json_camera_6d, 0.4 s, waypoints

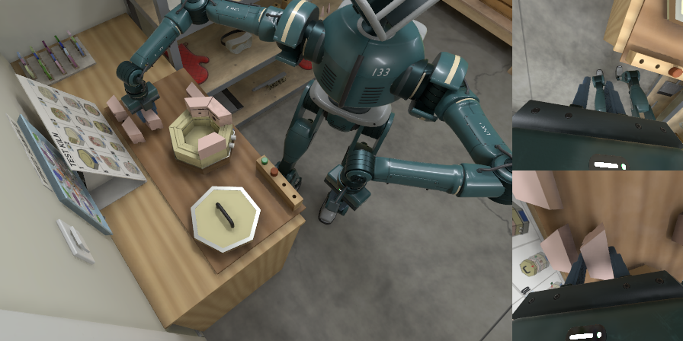R -385 -198 1205, -2 45 89, 75 -59 31, 39. L 231 87 949, -2 46 89, -64 -69 34, 27. Base. Camera 1872, 2 -46 -89
{"right": {"position": [-0.385, -0.198, 1.205], "rotation": [-0.664, -0.671, 0.330, 0.747, -0.587, 0.312], "gripper": 0.039}, "left": {"position": [0.231, 0.087, 0.949], "rotation": [-0.766, 0.563, -0.311, -0.642, -0.685, 0.343], "gripper": 0.027}, "base": [0.000, 0.000, 0.000]}

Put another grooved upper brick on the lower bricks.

{"right": {"position": [-0.349, -0.232, 1.114], "rotation": [-0.940, -0.311, 0.139, 0.340, -0.834, 0.435], "gripper": 0.030}, "left": {"position": [0.231, 0.087, 0.949], "rotation": [-0.766, 0.563, -0.311, -0.642, -0.685, 0.343], "gripper": 0.027}, "base": [0.000, 0.000, 0.000]}
